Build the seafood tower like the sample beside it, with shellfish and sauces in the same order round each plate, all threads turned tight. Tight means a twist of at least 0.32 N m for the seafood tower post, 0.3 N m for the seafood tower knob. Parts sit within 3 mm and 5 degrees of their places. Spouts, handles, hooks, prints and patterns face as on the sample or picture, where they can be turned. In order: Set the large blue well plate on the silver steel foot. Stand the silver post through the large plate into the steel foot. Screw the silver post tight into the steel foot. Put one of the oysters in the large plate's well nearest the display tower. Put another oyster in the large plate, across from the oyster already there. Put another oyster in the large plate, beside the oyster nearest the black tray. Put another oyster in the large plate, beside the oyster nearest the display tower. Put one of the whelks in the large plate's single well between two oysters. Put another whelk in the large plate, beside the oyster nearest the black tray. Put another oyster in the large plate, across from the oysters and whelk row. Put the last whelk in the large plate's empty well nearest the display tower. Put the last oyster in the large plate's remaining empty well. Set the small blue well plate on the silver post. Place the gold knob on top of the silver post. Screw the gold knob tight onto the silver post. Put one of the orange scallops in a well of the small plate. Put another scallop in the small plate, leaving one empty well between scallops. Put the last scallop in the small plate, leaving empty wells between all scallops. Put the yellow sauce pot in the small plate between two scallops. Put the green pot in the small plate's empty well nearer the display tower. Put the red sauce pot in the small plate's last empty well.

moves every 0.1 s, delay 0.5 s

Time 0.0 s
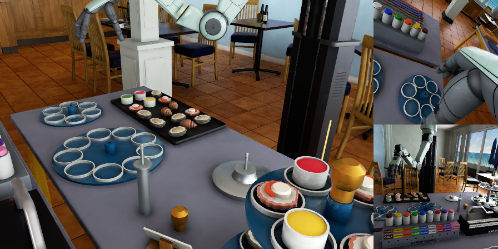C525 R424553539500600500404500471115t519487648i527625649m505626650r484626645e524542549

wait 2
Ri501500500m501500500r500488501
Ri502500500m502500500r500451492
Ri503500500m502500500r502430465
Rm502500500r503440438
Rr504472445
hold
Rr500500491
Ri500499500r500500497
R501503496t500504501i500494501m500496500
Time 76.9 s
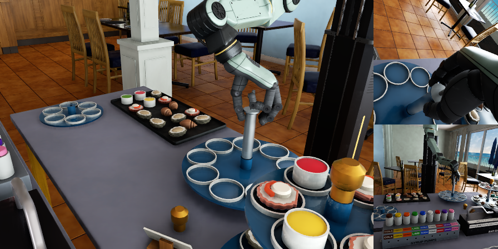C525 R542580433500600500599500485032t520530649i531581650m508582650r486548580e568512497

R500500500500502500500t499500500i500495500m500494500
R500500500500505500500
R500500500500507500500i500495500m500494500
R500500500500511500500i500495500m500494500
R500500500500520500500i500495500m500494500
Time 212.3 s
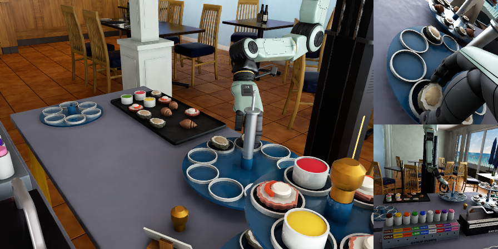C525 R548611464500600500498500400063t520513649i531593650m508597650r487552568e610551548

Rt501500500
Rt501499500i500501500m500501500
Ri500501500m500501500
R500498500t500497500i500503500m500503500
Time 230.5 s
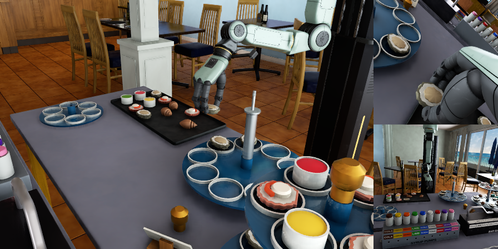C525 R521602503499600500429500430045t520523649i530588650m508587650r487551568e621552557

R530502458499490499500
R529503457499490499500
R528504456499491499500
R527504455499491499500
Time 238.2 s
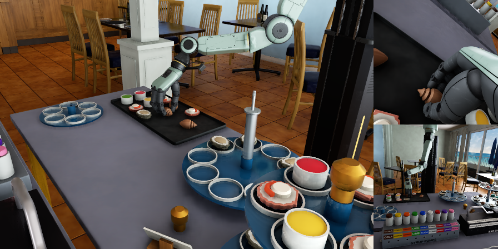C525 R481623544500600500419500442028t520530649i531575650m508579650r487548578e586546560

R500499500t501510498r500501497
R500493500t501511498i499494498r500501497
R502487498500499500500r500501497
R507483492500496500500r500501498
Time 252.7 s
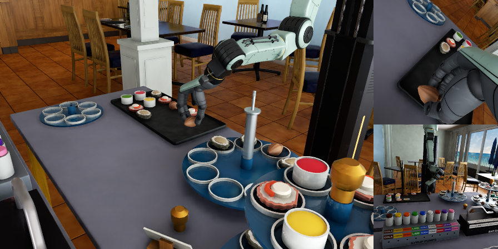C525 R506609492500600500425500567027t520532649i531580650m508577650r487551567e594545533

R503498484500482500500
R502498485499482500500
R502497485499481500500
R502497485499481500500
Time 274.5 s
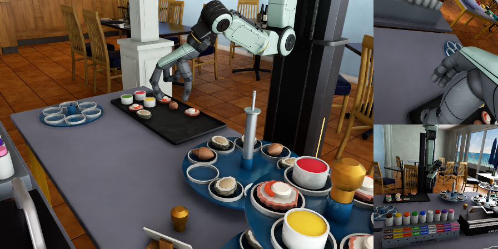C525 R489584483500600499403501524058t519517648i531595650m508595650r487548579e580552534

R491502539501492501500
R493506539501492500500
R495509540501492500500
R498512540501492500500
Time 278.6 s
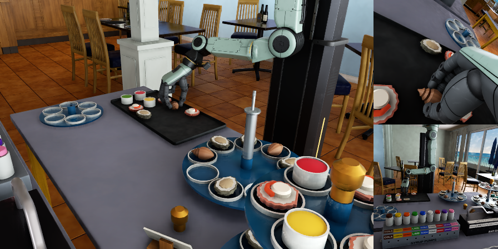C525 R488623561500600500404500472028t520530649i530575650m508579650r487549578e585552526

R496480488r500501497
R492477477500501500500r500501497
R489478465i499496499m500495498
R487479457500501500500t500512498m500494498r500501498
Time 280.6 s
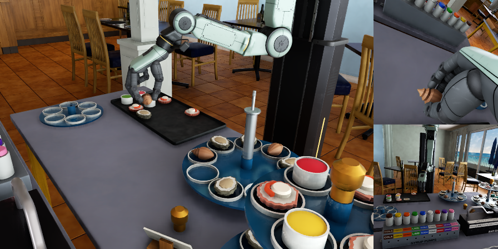C525 R467590492500600501402500479027t520530649i531575650m509578650r487552568e575552531

R526495454499501500500
R530497457499501500500
R534500461499501500500
R538503463500501499500
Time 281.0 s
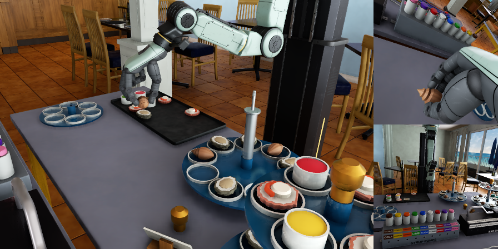C525 R468584469500600501402500481027t520530649i531575650m509578650r487552568e566551524

R541505466500501499500
R542505469499501499500
R543506471499501499500
R544506472500502499500t500512497m499494498
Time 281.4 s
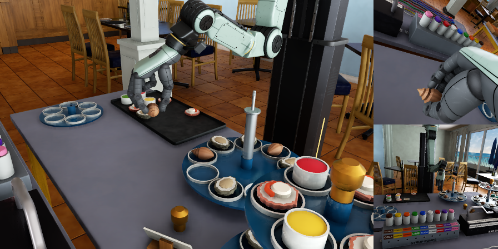C525 R479582449499600500401499483027t520530649i531575650m509578650r487552568e565550518

R544506472
R544507472500501500500
R544507472
R544507472499501499500
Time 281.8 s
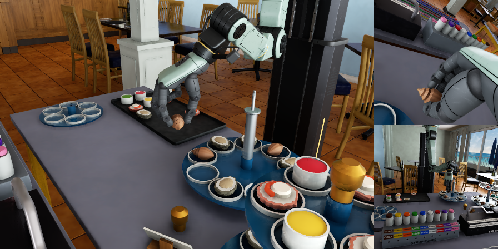C525 R497583433499600500401499485027t521530649i531575650m509578650r487552568e567550514

R543511472
R541516474500501499500
R536525477
R529533481500501499500
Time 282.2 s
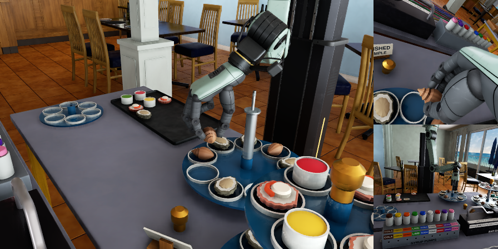C525 R517586421499600500401499488027t520531649i531575650m508578650r487552568e571549509

R519536489
R509533495
R502525498
R500515500
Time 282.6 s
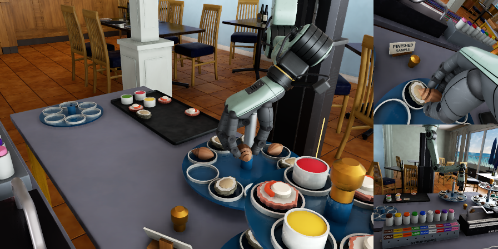C525 R536592408499600500401499490027t520531649i531575650m508578650r487552568e574547500

R500507500
hold
R499500500
hold
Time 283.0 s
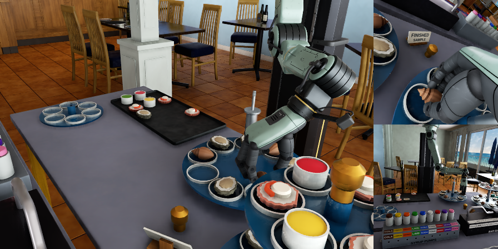C525 R545607402499600501400499491027t520531649i531575650m508578650r487552568e577545495

hold
hold
Rt500506499i500498499m500497499
R500501500t500499500i500499500m500499500
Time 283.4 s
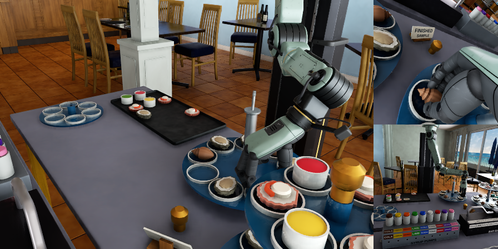C525 R546611402500600500400500491027t520531649i531575650m508578650r487552568e577545495

Ri500501500m500501500
hold
Rt500500499i500502500m500502500
R500498501t500499500
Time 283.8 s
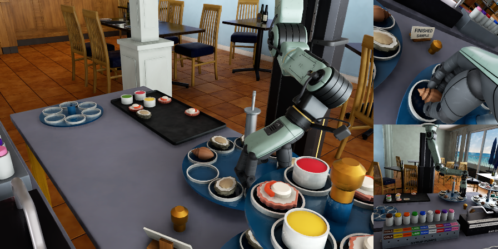C525 R545611402500600500400500491027t520530649i531575650m508578650r487552568e577545495

R500492501t500495500i500505500m500505500r500500501
R499486500500501500500t500493500i500511500m500508500r500498505
R494482502500503500500t500492500i500513500m500510500r500499506
R486480505500505500500t500492500i500513500m500510500r500499506
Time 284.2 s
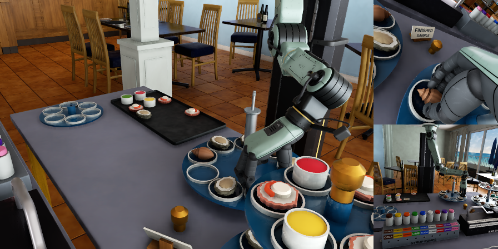C525 R545611402500600500400500491030t520529649i531576650m508580650r487552568e577545495

R475484509500508500500t500495500r500499506
R464489512500512500500t500498500r500498505
R456494515500515500500r500498504
R451497517500516500500
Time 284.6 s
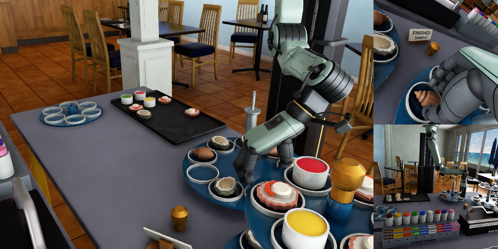C525 R545607402500600500400500492043t520523649i531584650m508586650r487551571e577546495

R450499518501517500500
R450499518501517501500
R450499517500516501500
R450499517500517501500
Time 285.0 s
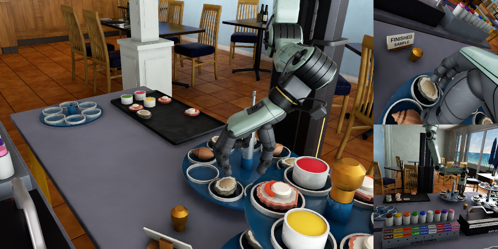C525 R532601407500600499400500507058t520518649i531594650m508594650r487549578e574545495

R450498517500517501500
R450498518501517500500
R451499519501517500500
R452499519500517501500
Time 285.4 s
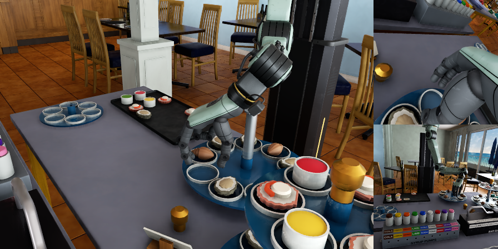C525 R512600414500600500404500529058t520518649i531594650m508595650r487548579e566544492

R454499522500517501500
R458500526500518501500
R463501529500518501500
R468501532500518501500
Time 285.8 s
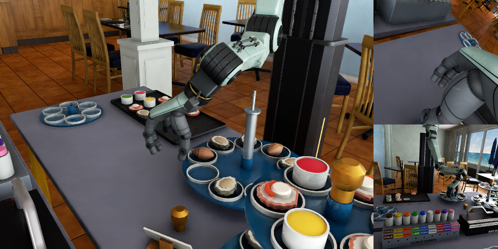C525 R490600422501600500415501553058t520518649i531594650m508595650r487548579e555539487

R473501535500518500500
R478502539501518500500
R483503542501518500500
R488504545500518500500
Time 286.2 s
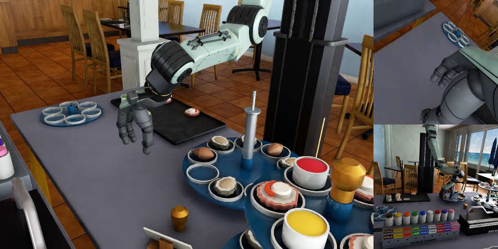C525 R467600434500600500436500577058t520518649i531594650m508595650r487548579e542532482

R494504548500518500500
R498505550501518500500
R502505551501518500500
R506506552501517500500
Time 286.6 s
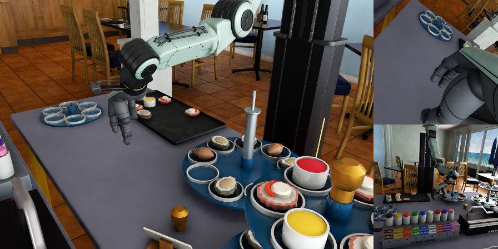C525 R456601450500600500459500591058t520518649i531594650m508595650r487548579e532528484

R507506552501516500500
R507506552500516500500
R507505552500517500500
R507506552501517500500
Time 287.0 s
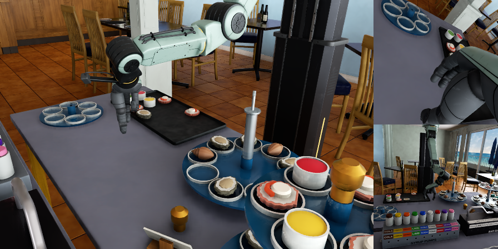C525 R453602469500600499483501599058t520518649i531594650m508595650r487548579e529531493

R507506552501517500500
R507506552501516500500
R507506551501516500500
R507506549501516500500
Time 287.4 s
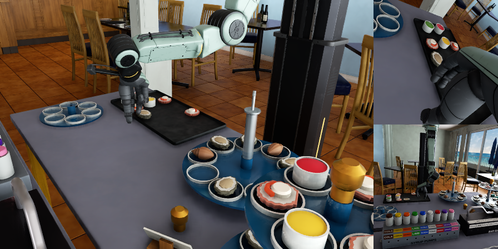C525 R456605495500600499513501599058t520518649i531594650m508595650r487548579e531537505

R506508542501513500500
R505509533501510499500
R503510522501507500500
R501509512500504500500
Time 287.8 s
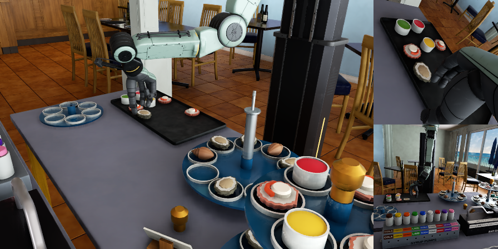C525 R460608519500600499538501593058t520518649i531594650m508595650r487548579e533541515

R501506505500502500500
hold
hold
hold
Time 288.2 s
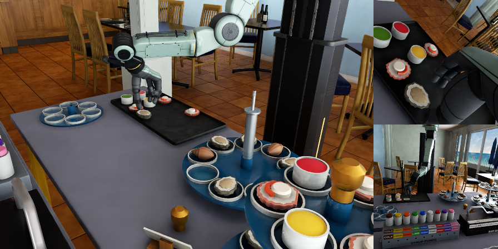C525 R462612536500600500555500584058t520518649i531594650m508595650r487548579e533542523

B496500500
B486500500
B476500499
B473500497
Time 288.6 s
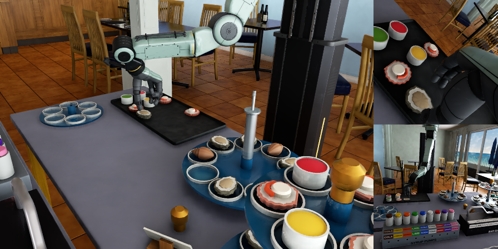C525 R462614538500600499557501582058t520518649i531594650m508595650r487548579e532541524

B482500497
hold
hold
hold
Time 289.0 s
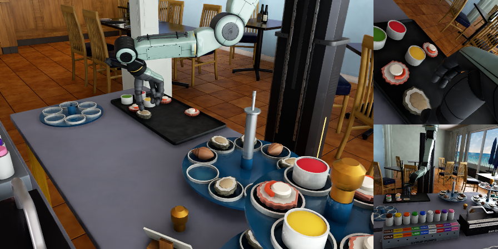C525 R465614539500600500556500583058t520518649i531594650m508595650r487548579e534541525

hold
hold
hold
hold
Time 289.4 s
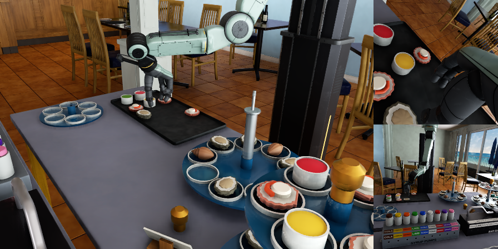C525 R472613545499600499557501582058t520518649i531594650m508595650r487548579e541541530

hold
hold
hold
R497497498t500497500i500503500m500503500
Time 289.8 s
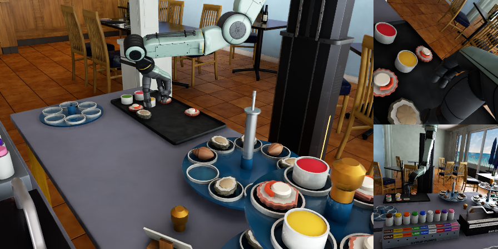C525 R471614544500600500557501582058t520518649i531594650m508595650r487548579e540541530

R491495495t500495500i500505500m500505500
R484493492500499500500
R480493490
R481496490t500499500
